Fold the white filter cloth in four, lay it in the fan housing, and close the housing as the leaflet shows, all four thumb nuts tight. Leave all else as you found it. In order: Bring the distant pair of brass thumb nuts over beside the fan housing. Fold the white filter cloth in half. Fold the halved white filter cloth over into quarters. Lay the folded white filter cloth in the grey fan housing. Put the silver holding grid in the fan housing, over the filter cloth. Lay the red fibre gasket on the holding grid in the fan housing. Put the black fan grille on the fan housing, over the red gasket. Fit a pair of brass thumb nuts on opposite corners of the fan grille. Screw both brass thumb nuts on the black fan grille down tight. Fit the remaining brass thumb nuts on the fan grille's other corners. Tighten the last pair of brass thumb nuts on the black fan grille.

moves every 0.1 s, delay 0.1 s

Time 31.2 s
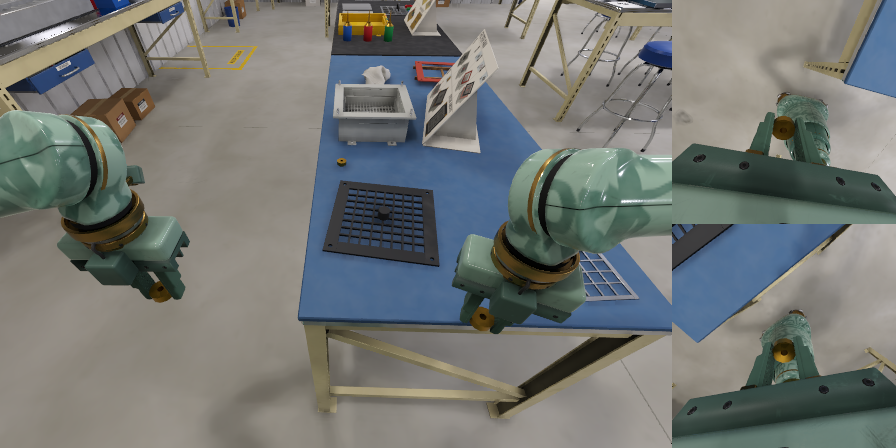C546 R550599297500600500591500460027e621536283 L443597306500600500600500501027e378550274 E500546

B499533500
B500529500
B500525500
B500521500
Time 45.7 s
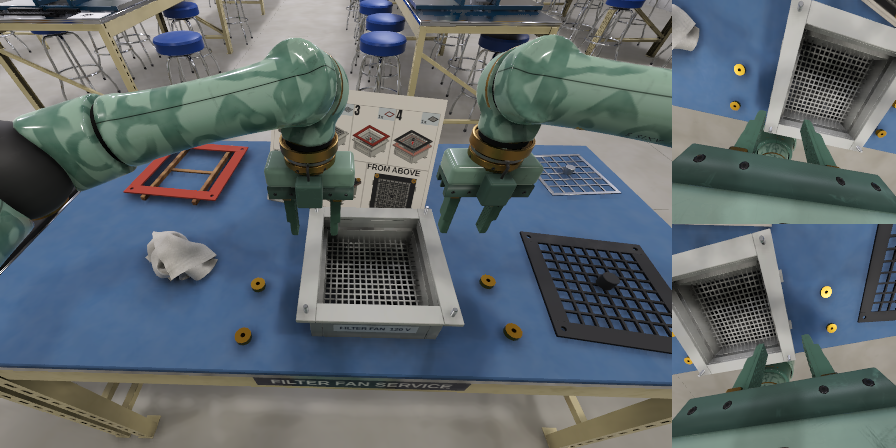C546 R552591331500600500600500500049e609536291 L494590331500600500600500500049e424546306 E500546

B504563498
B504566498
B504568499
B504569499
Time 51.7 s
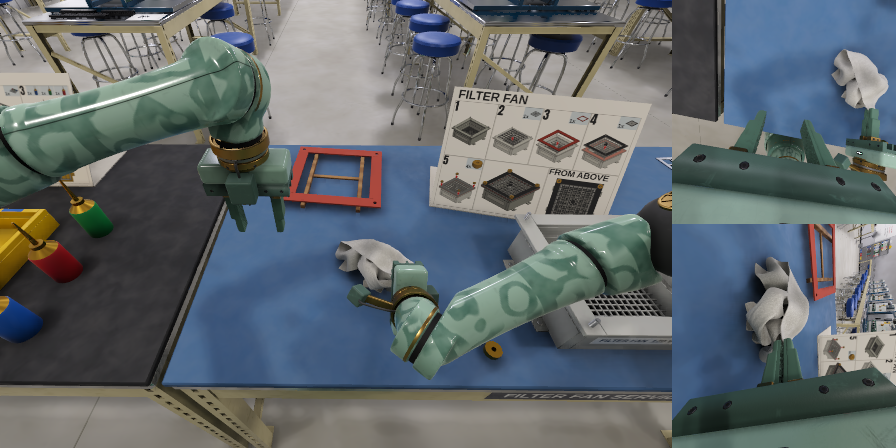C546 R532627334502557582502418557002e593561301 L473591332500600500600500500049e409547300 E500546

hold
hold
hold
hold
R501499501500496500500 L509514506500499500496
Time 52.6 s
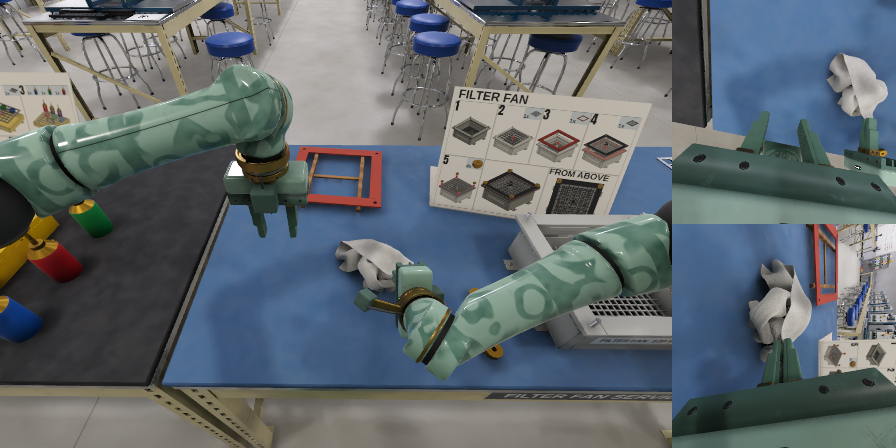C546 R532627334493558581495419558002e599559298 L480602338500600499600500502036e419556303 E500546

R502497502500489500500e521498488 L524534515501498499500
R502497502500490500500e520499487 L525534517
R503497502500490500500e519498487 L525534517501499500500
R503497501501489500500 L525534516501499500500
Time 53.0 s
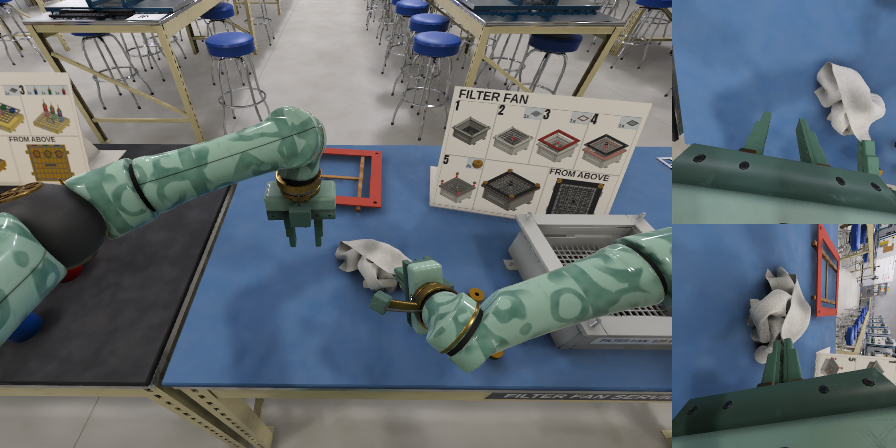C546 R533626335481558579486419557002e608558293 L491617345500600499600500504036e433565304 E500546

R502497501501490501500e515495490 L523532514501498500500
R501498501500494501500 L514520509
L505507504
L500500501
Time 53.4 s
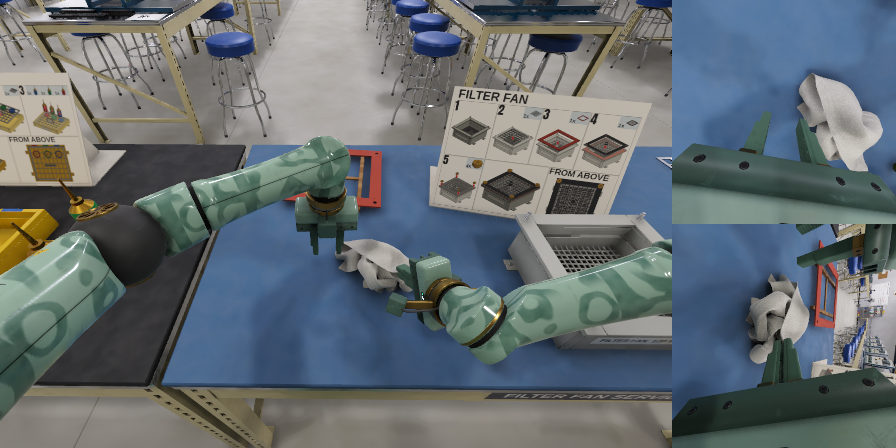C546 R534625335471558577481418554002e612556290 L498627349499600499600501506036e442569304 E500546

hold
hold
L503512500
L506524500500500499500
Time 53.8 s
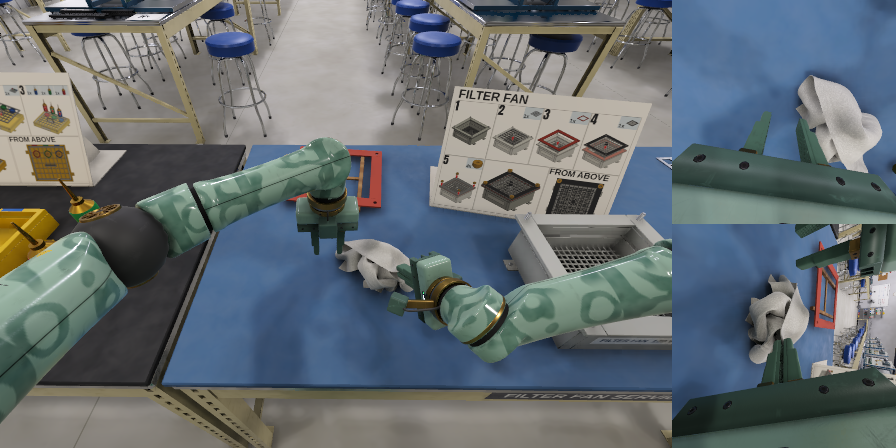C546 R534625336472558577481418554002e612556291 L498627350500600500600500506036e443570304 E500546

L509528500
L511525500
L511519500501500499500
L510513500
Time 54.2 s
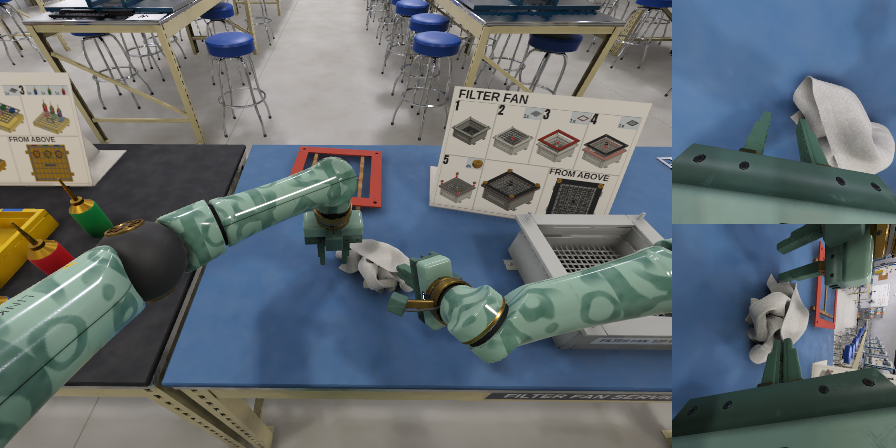C546 R534625336472558577481418554002e612556291 L502639350500600499600500506036e449575301 E500546

L509510500
L508509500
L505505500
L501505499
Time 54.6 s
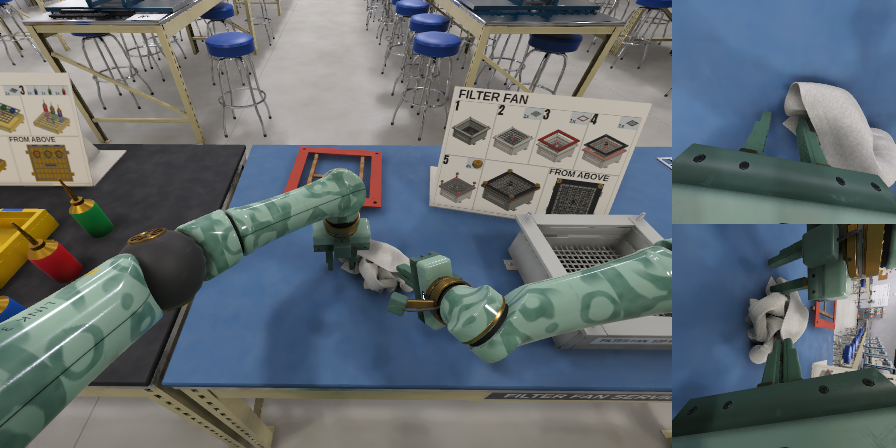C546 R534625336472558577481418554002e612556291 L505642351501600500600499506036e453576301 E500546

hold
hold
hold
hold
L501504499499500501495
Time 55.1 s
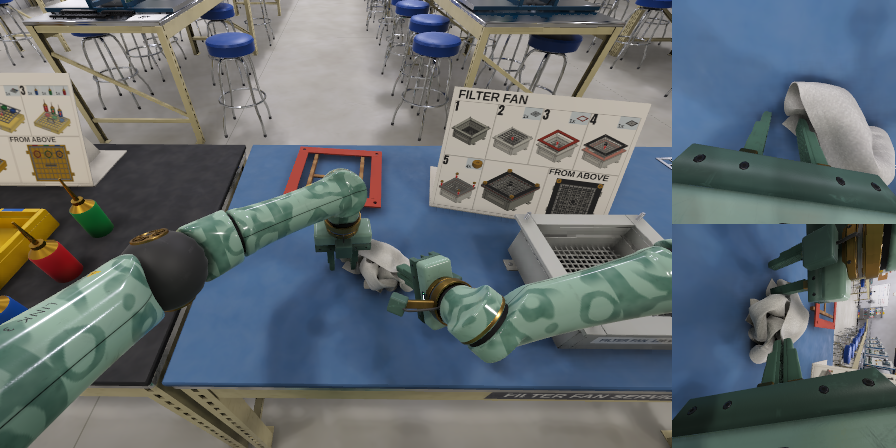C546 R534625336472558577481418554002e612556291 L506642351502600501600498506036e453576301 E500546

L503503499499500501489
L504503499
L502503499500500501494
L503503499
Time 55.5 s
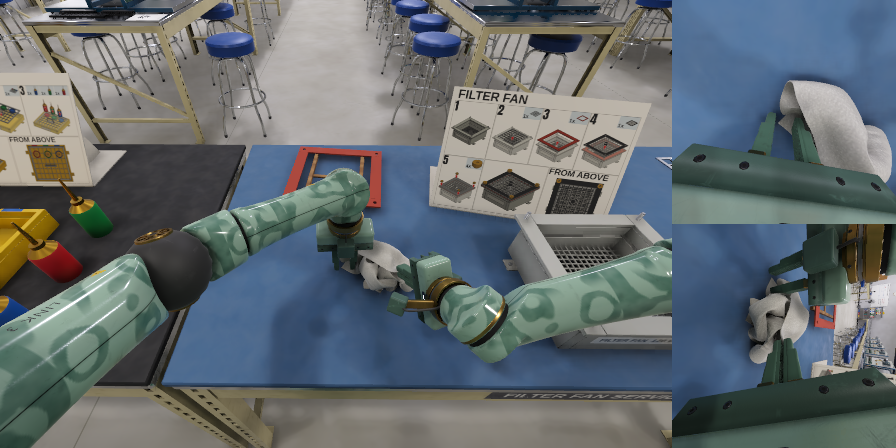C546 R534625336472558577481418554002e612556291 L507642350502600501600498506018e455576301 E500546

L503503499499500500495
L503503499
L503503500500500500494
L504503500500500499494
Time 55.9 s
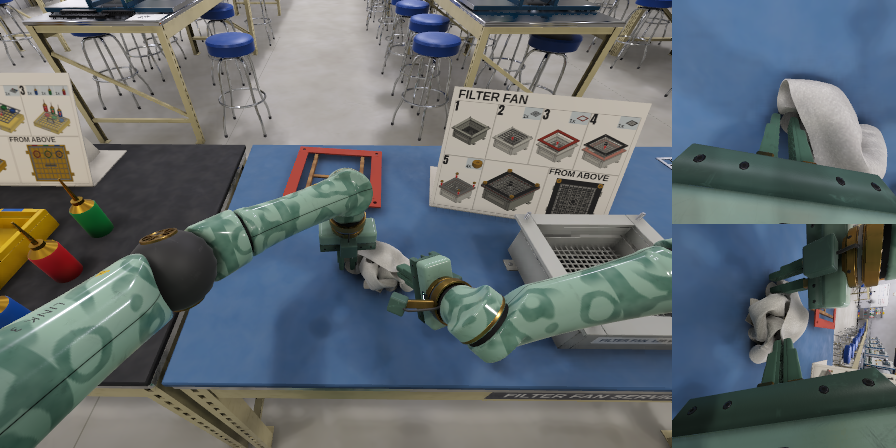C546 R534625336472558577481418554002e612556291 L509642351502600500600498506004e456575300 E500546

L504503499500500499495
hold
L501502499
hold
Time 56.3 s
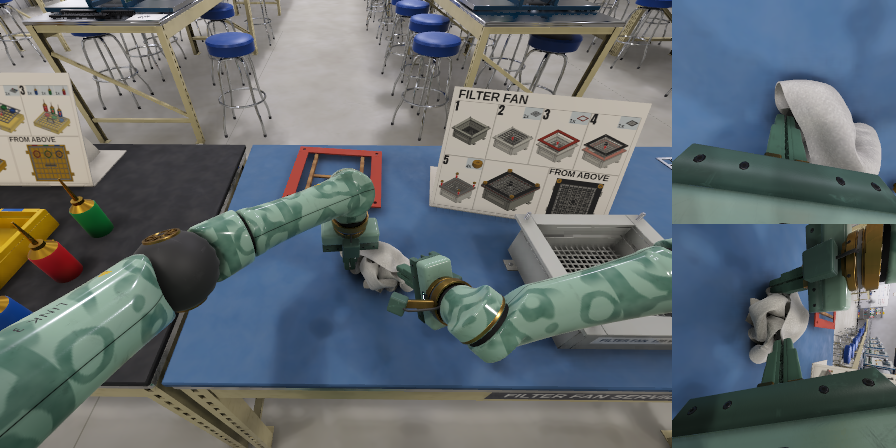C546 R534625336472558577481418554002e612556291 L510642351503600501600497506002e457575300 E500546

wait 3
R501488509496501499500 L494485499500501500500
R501477517491503499500 L488469499500504500500
R501471519488504498500 L483458501502514500500
R502471516488504498500 L482456502503525501500
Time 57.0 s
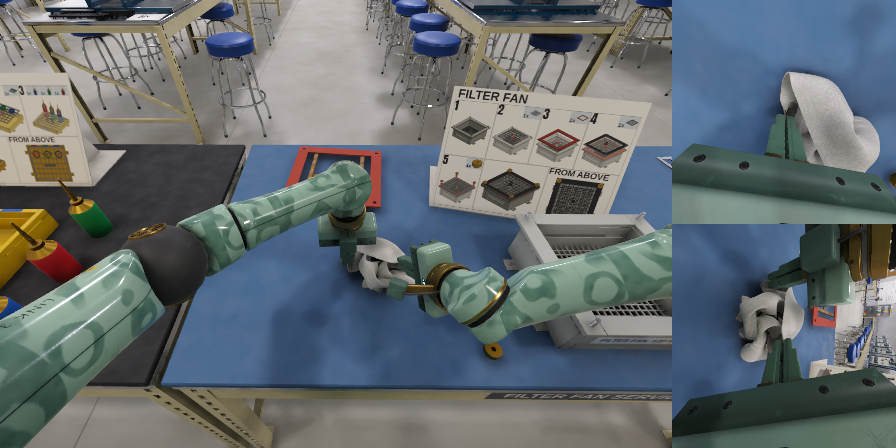C546 R534619340474564572481423561002e611546292 L507634350504600501600496501002e449572302 E500546

R504470515488505499500 L483458504504530502500
R504471514488505499500 L484462506505531503500
R504472514489505498500 L484463507505531503500
R504472513489505498500 L483463508504531503500
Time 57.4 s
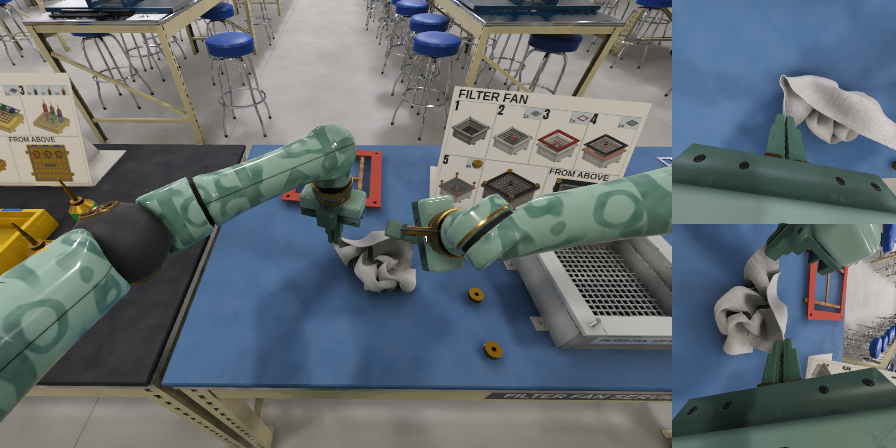C546 R536607347480576562484435575002e608531293 L500617353503600507591500459002e440566305 E500546

R504471512488505498500e487465499 L483462508504530504500
R504470512488505498500e485467499 L484462508505530504500
R504469513489505498500 L483462509505530505500
R504469513489505498500 L483461509504530505500
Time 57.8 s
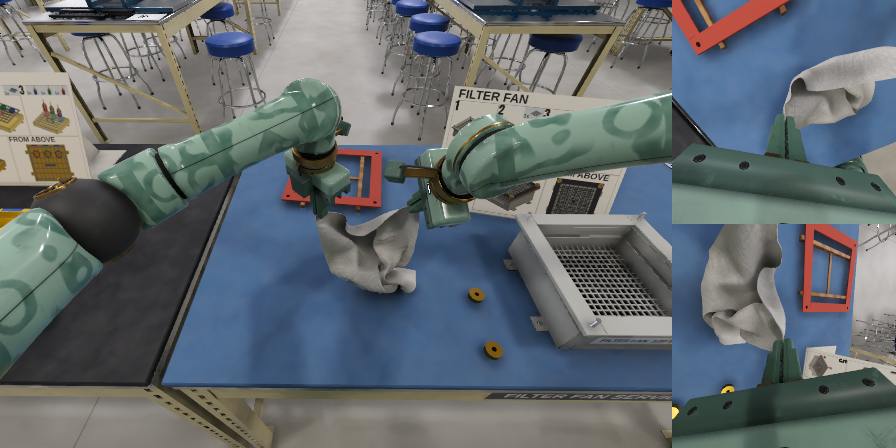C546 R538595353487586550488449585002e603518293 L493601356502599513564509424002e434559306 E500546

R505470512489506498500 L484462509504530506500
R504470512489506497500 L484462509504530506500
R504469512489506497500 L483462509504530507500
R504469512489505497500 L483461509504528506500
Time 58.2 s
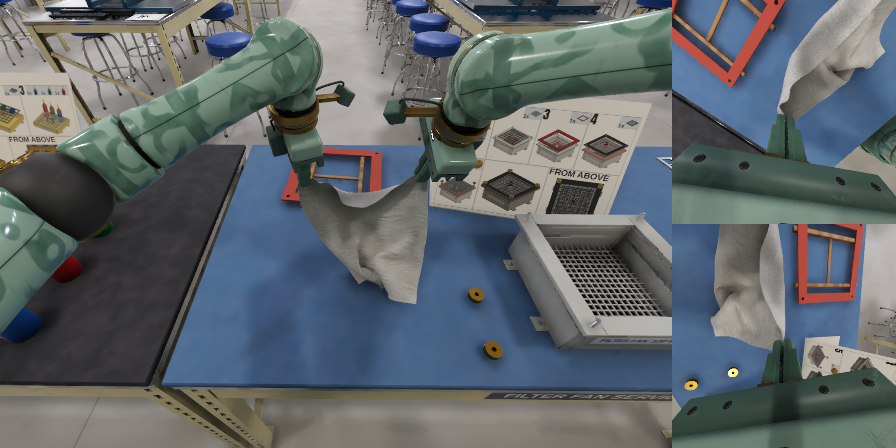C546 R539582359494593536493463593002e596511294 L486585360501598518524518405002e431551307 E500546

R504469512489505497500 L484462508503518504500
R504472511490505497500 L485464507502508502500
R502482507494504498500 L490477504501503501500
R500493502
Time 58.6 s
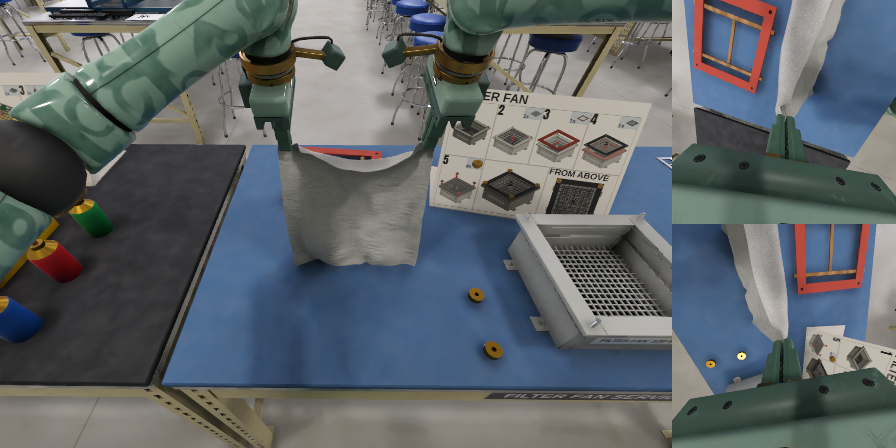C546 R541570364500597522499478597002e588509296 L479570363500598522501522402002e429543307 E500546

hold
hold
hold
hold
